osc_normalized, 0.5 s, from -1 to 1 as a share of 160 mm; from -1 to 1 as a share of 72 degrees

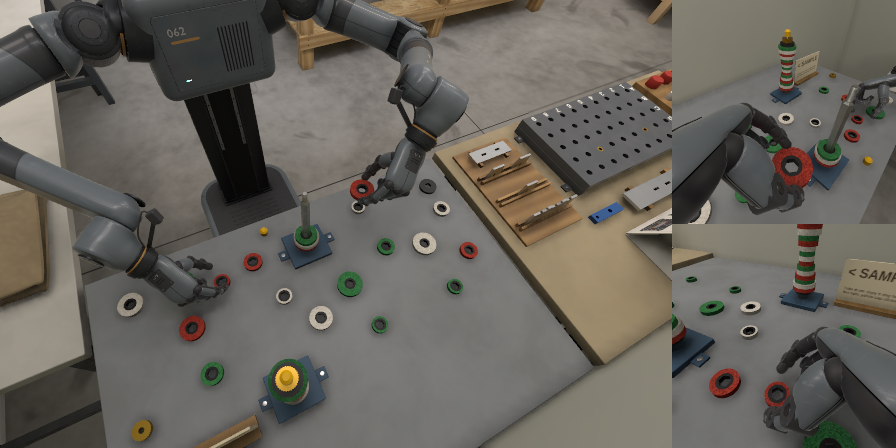R 536 -190 839, -17 55 -82, 98 14 -10, 27, tips 17 16 124, 26 76 125, 6 44 75, -13 40 67. L 545 175 978, -34 -47 -82, -88 48 9, 30, tips 16 -14 123, 26 -76 125, 6 -45 64, -13 -42 58. Camera 873 -102 1555, -42 27 -87, 45 89 6

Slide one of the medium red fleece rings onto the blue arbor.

[0.000, -0.004, -0.001, 0.002, -0.001, -0.007, 0.43, 0.000, 0.000, 0.000, 0.000, 0.000, 0.000, 0.000, 0.000, 0.000, 0.000, 0.000, 0.000, 0.071, -0.514, 0.451, -0.002, -0.001, 0.068, 0.69, 0.000, 0.000, 0.000, 0.000, 0.000, 0.000, 0.000, 0.000, 0.000, 0.000, 0.000, 0.000]
